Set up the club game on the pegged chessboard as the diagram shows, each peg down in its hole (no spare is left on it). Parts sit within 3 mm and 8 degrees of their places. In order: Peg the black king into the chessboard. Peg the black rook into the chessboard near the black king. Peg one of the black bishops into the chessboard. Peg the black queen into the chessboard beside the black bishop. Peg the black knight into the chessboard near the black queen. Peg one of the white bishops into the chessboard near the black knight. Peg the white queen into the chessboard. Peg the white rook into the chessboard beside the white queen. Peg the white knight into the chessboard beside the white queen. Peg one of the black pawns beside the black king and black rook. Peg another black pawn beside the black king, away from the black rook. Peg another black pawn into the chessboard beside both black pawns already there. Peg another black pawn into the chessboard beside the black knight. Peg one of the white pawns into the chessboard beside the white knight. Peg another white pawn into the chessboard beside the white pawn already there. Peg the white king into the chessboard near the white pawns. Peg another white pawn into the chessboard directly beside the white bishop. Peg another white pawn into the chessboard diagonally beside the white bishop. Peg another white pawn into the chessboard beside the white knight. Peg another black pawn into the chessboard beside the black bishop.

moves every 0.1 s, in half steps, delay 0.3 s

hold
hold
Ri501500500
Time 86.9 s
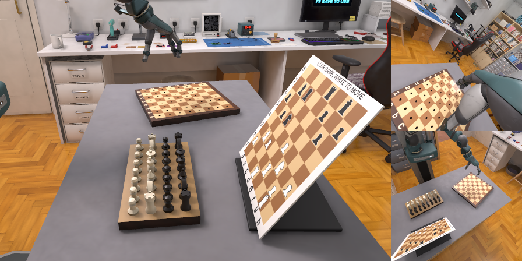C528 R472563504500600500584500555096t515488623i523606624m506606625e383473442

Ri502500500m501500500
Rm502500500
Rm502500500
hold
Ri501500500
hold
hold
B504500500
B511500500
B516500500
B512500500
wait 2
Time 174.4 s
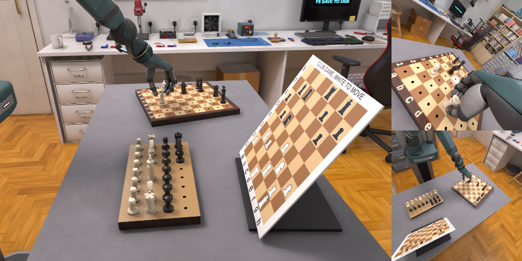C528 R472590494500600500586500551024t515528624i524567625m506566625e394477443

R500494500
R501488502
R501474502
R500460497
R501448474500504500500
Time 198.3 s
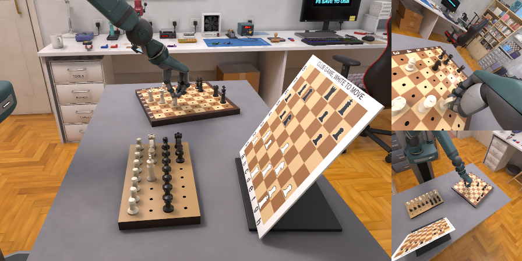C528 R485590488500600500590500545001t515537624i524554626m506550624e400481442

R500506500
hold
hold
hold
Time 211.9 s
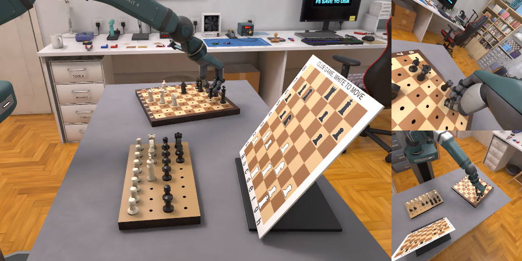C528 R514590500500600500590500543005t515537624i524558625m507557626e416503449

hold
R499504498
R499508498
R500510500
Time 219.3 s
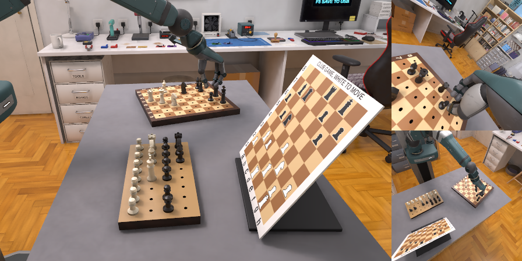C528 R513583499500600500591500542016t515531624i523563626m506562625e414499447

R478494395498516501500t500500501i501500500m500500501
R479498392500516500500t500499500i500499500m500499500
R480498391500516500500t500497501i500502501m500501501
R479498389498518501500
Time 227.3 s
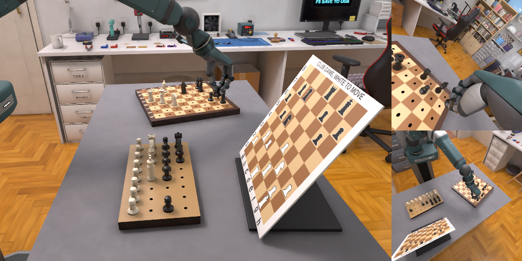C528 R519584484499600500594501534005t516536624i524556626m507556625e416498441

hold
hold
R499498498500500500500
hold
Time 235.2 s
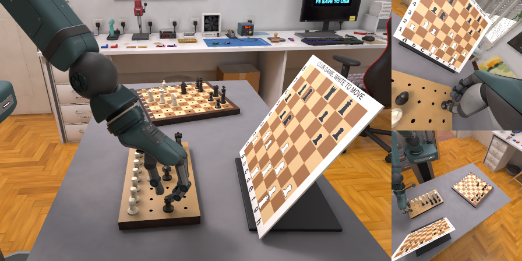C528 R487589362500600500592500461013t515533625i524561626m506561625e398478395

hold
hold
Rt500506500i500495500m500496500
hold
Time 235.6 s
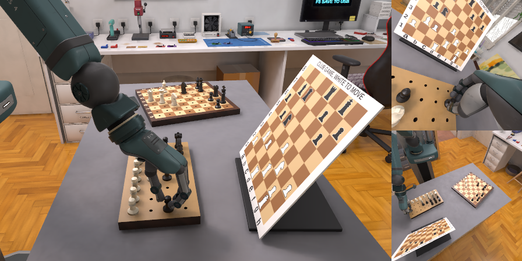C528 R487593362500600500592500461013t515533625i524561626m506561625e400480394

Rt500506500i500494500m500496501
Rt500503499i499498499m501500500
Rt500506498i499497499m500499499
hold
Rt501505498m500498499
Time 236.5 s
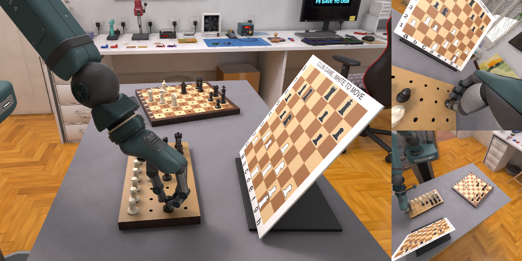C528 R487593362500600500592500461005t515537625i524557626m506558625e400480394

R500460503
R501446512500498500500
R506434535500492500500
R510432562500488500500
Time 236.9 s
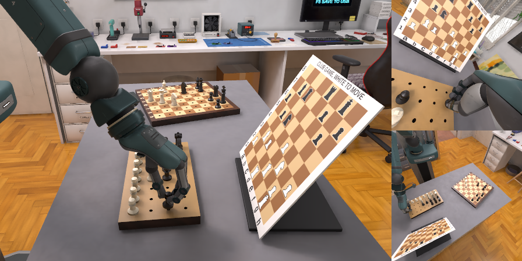C528 R487590362500600500592500461005t515537624i524557626m507558625e399479395

R515444585500484500500
R517460602501480502500
R519478612501478502500
R521488615500478500500
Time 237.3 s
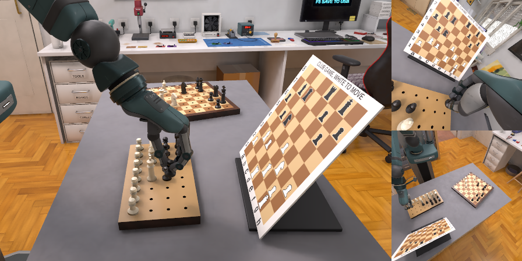C528 R488576371501600500594499467005t515537624i524557626m507558625e393473400

R520496616500478500500
R520498616500478500500
R519500619500478500500
R519500619500478500500
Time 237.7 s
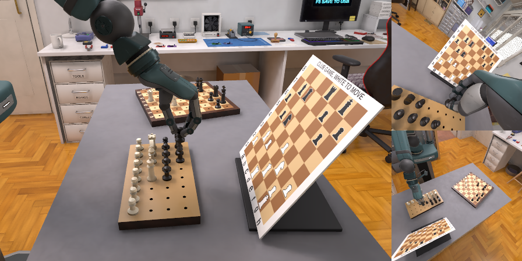C528 R492572394500600500598500482005t515537624i524557626m507558625e391470408

R518500618500478500500
R518500618502480499500
R518500618502480499500
R519500619500480500500
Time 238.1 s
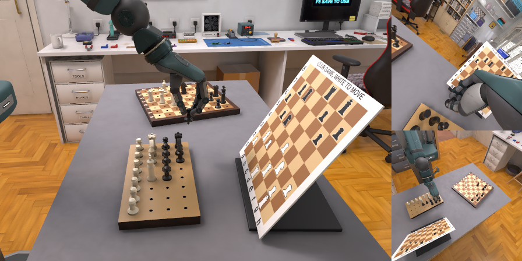C528 R496572418500600500600500499005t515537624i524557626m507558625e393471415

R518500618500480500500
R518502618500480500500
R517502616500480500500
R518502618502482499500
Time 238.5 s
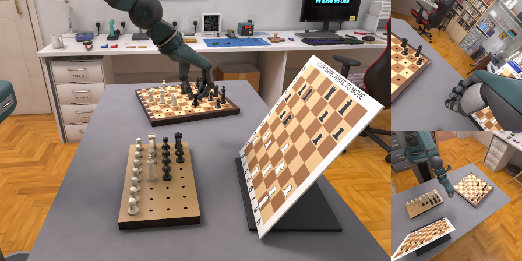C528 R501572442500600500599500514005t515537624i524557626m507558625e397474422

R517508616502482499500
R516516614500484500500
R517532609502484499500
R515546595502486499500
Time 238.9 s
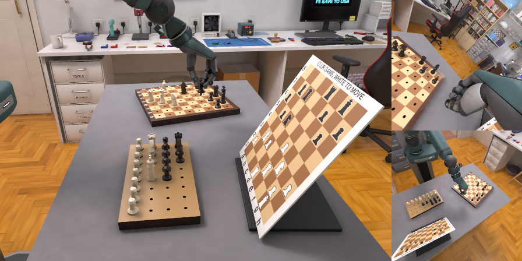C528 R505572466500600500596500528005t515537624i524557626m507558625e402479431

R509556567
R504558536502496499500
R501548514
R500534503
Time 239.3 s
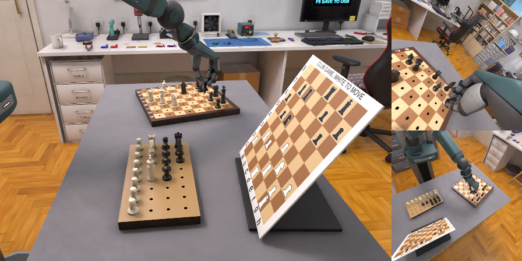C528 R508579485500600500593501538005t515537624i524557626m507558625e409489441

R497518500
R500506500
hold
hold
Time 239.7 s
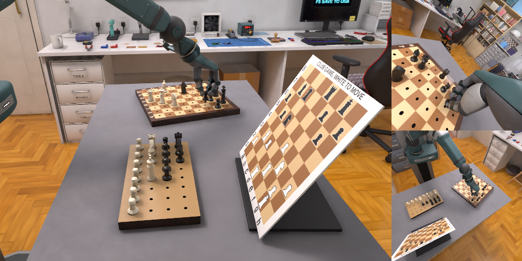C528 R509589490500600500592500539005t515537624i524557626m507558625e412495444

R500500497
R500504497
R500506497
R500510500
R500510500
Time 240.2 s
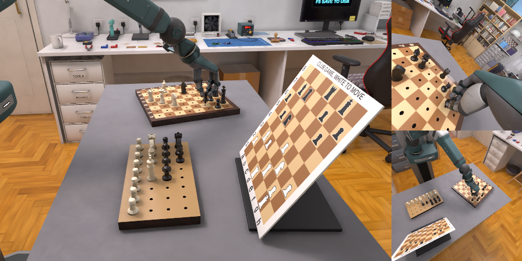C528 R509590490500600500592500539005t515537624i524557626m507558625e412495444

R500510500
hold
hold
hold
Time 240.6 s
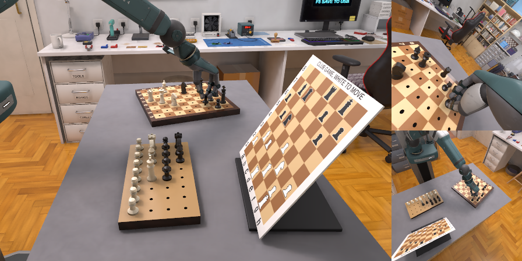C528 R509591490500600500592500539005t515537624i524557626m507558625e413496444

R497508500t502507498i499495498m499496498
R496514498t502510497i499494497m499494497
R496514498
R496514498t502511497m500496498
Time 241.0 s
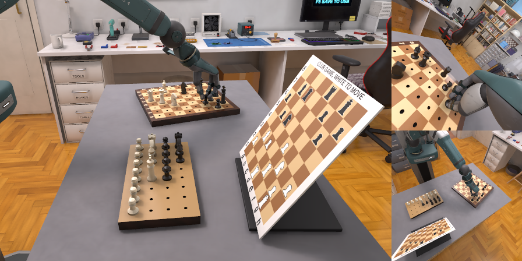C528 R509592490500600500592500539005t515537624i524557626m507558625e413496444

hold
hold
R500506500
hold
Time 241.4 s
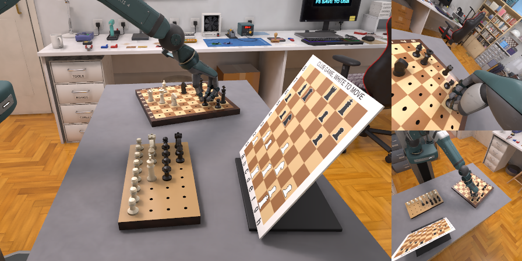C528 R508594490500600500592499539003t516538624i524555625m506557624e413496445

Rt501511496i498495498m500495498
R500508500t501514495i498493498m500494498
R500510500t501515495
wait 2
R500506500
R500502500t501511496i499495498m500495498
Rt500504499i500498499m500498499
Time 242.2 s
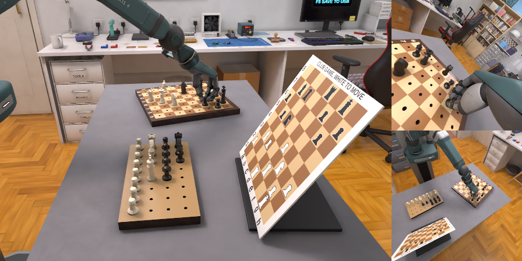C528 R508594489501600501592499539002t516539624i524555625m506556624e413496445

Rt500499500i500501500m500501500
Rt500497500i500503500m500503500
Rt500495500i500505500m500505500
Rt500494499i500506500m500506500
Rt499496500i499505501m500506501
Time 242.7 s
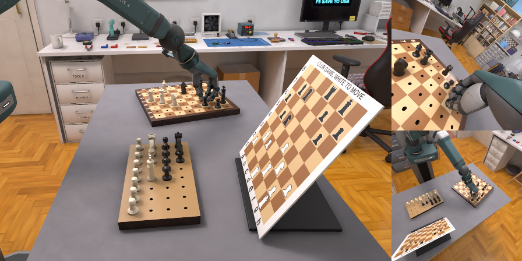C528 R508594489500600500592500539004t516537625i525556625m506557625e413496444

Ri499502500m500501501
R500498500
R500494500
R503488500
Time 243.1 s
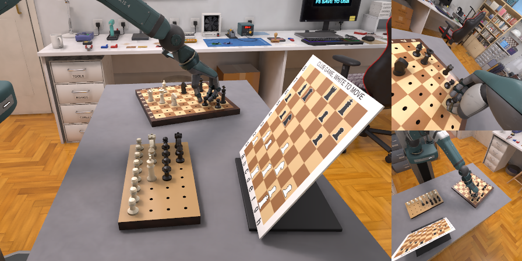C528 R508594490500600500592500539016t516532624i524562625m506564625e413496445

R503476500
R500464497
R496444484500502500500
R490434465500504500500t500502500
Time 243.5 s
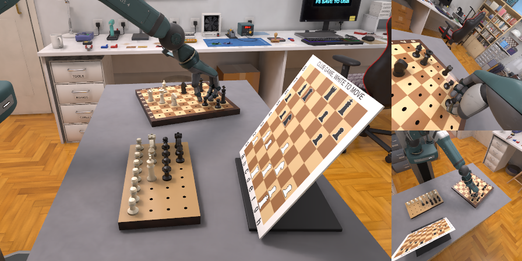C528 R508593490500600500592500539017t515531625i524562625m506563625e413496444

R483440438500508500500t500506499i500499500m500498499
R479456416500512500500t500502500m500498500
R477472403498514501500t500505499i500499500m500497499
R475484397498514501500t500498500m500499500
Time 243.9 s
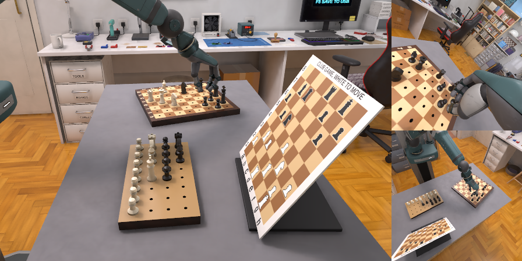C528 R507582486500600500593500538016t515531625i524562625m506563625e409490442

R474492396498516501500
R474496396500518500500
R476500394500518500500
R476500394498518501500
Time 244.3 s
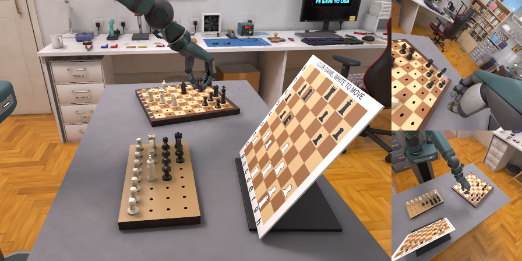C528 R502576467500600500596500529010t515536624i524561625m506560625e402480433

R474500393498518501500
R474500393498518501500
R474500393498520501500
R474500393500520500500
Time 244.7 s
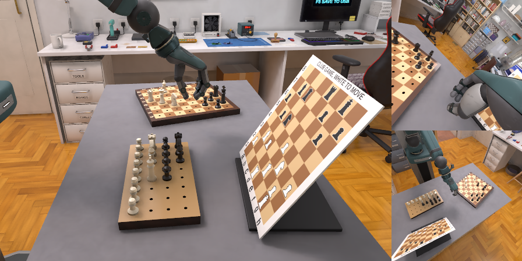C528 R497575446501600500599499516013t515533624i524561625m506560625e396474425

R473500394500520500500
R473502394498520501500
R475504397498520501500
R476506402498520501500
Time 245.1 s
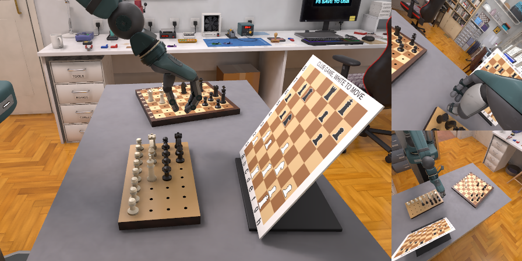C528 R492575426500600500600500504013t515533624i524561625m506560625e391470417

R480508418500516500500
R486510439500512500500
R490518463500508500500
R496520481
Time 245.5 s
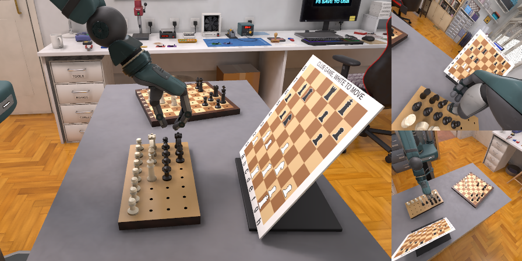C528 R485576403500600500599500487013t515533624i524561625m506560625e388468411

R500514493
hold
hold
hold
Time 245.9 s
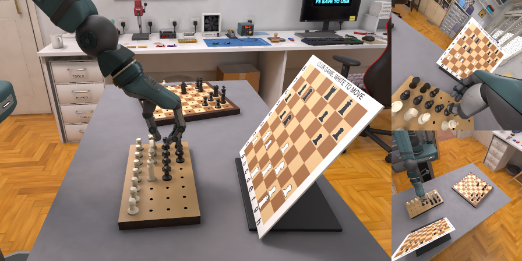C528 R483579395500600500598500481013t515533624i524561625m506560625e388469409

R498514501
R498528501
R501538502
R500544500
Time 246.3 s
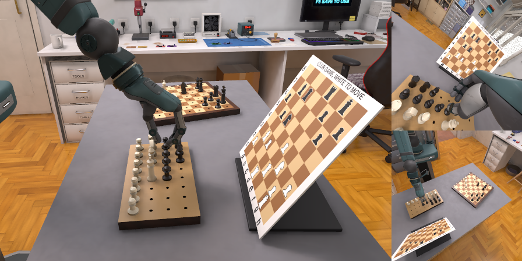C528 R483580394500600500598500481013t515533624i524561625m506560625e389469409

R498540501
R498530501
R500522500
R500520500
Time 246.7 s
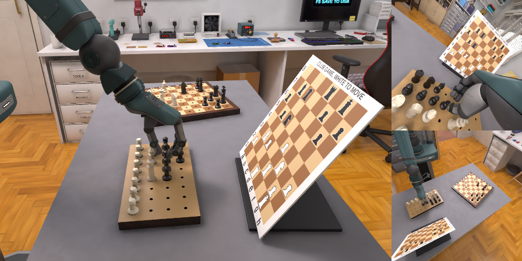C528 R483587394500600500598500481013t515533624i524561625m506560625e393472408

hold
hold
hold
Rt500504500i500496500m500496500
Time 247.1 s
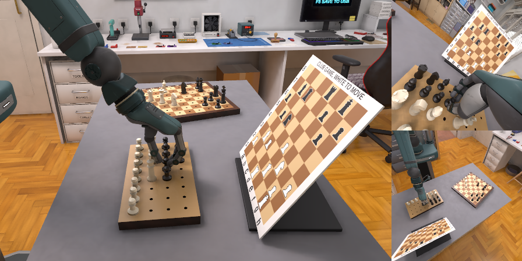C528 R483593394500600500598500481013t515533624i524561625m506560625e397474407

hold
Rt500504500i500496500m500496500
Rt500499500i500501500m500495500
Rt500503499i500499500m500499500
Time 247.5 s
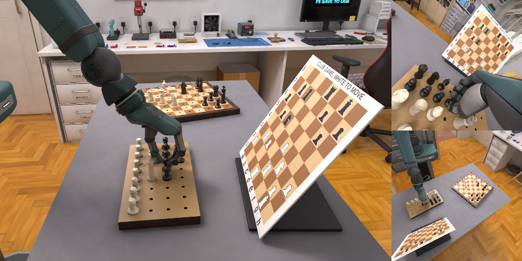C528 R483593395500600500598500481010t515534624i524559625m506558625e397474407

Rt501505498m500500499
Rt500505499i500498500m500500499
Ri499497499
Rm500498499
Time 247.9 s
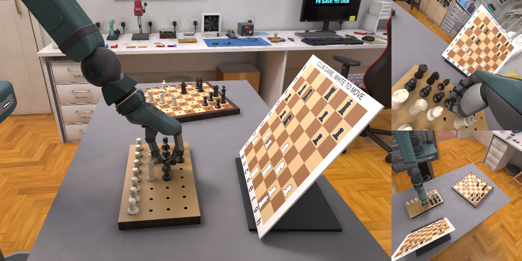C528 R483593395500600500598500481007t515535624i524559625m506556625e397474407

hold
hold
R500490500
R500478500
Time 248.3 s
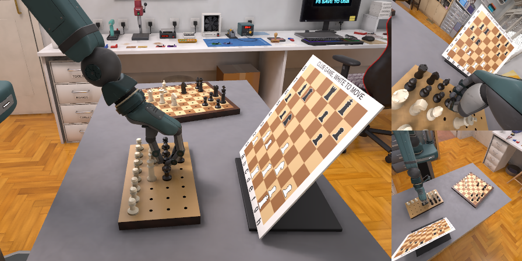C528 R483593395500600500598500481006t515536624i524558625m506556625e397474407

R500462503
R500452507500498500500
R501438529500494500500
R501432553500488500500
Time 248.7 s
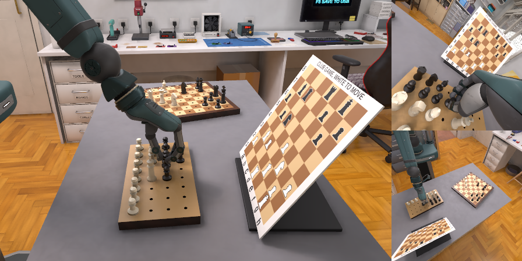C528 R483590395500600500598500481006t515536624i523558625m506556625e395473407

R502442578500484500500
R503458596501480502500
R506474607501478502500
R504484611500476500500
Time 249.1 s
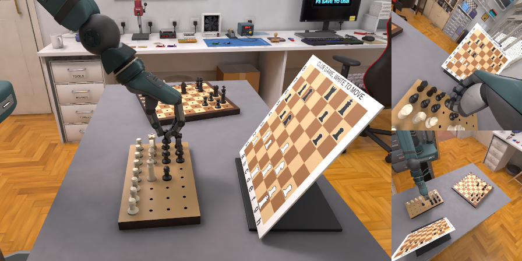C528 R483577402501600500599499487006t515536624i523558625m506556625e388469411

R503494614500476500500
R504498615500478500500
R504502615501478502500
R501500615500478500500
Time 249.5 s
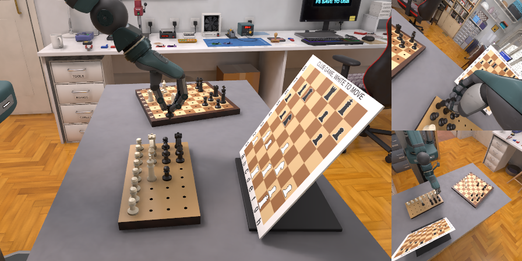C528 R484572421500600500600500501006t515536624i523558625m506556625e385467417

R501500615502478499500
R503500616502480499500
R503500614502480499500m500499500
R502500612500480500500
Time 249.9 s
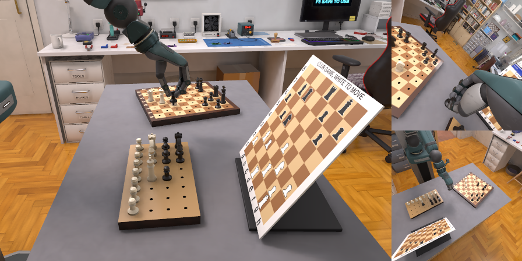C528 R485572447500600499598500520006t515536624i523558625m506556625e387468423

R501500615500480500500
R501500615500482500500
R500500613502482499500
R502500612502482499500
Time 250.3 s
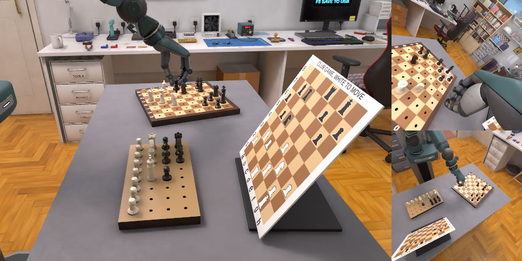C528 R486572471500600500594500535006t515536624i523558625m506556625e390471431

R502502612500482500500
R502504612500484500500
R502508612502486499500
R501514610502486499500
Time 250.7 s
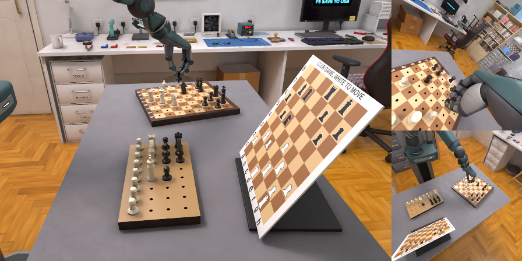C528 R487572494500600500588500547006t515536624i523558625m506556625e394476440

R500532599502486499500
R500550582502490499500
R501558549502494499500
R500558517
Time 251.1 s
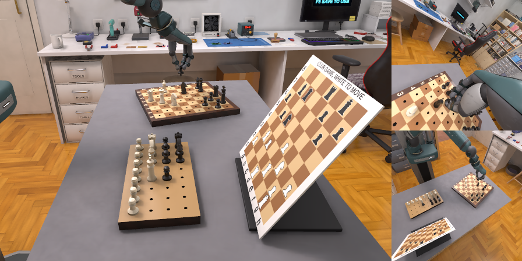C528 R488574517500600500582501557006t515536624i523558625m506556625e399485451

R498546501
R497532500
R498516501
hold
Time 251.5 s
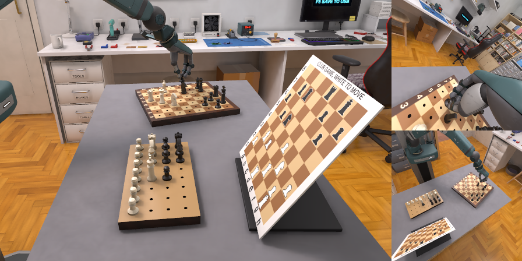C528 R488586526500600500580500560006t515536624i523558625m506556625e404494458

hold
hold
R500502497
R499504496
R499506498
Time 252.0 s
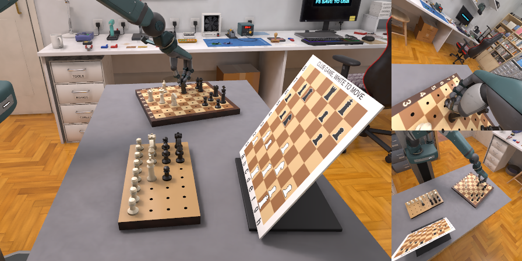C528 R488590526500600500580500560006t515536624i523558625m506556625e404496459

R500508500
R500510500
R499510498
R499506498
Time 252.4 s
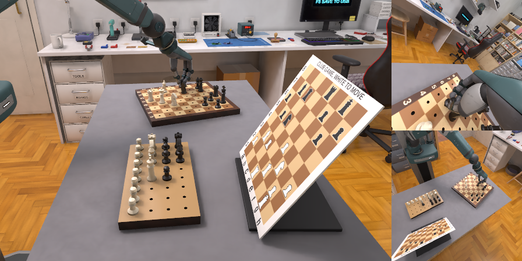C528 R488591526500600500580500560006t515536624i523558625m506556625e405496459

hold
R500504500
hold
Rt501505499i500497499
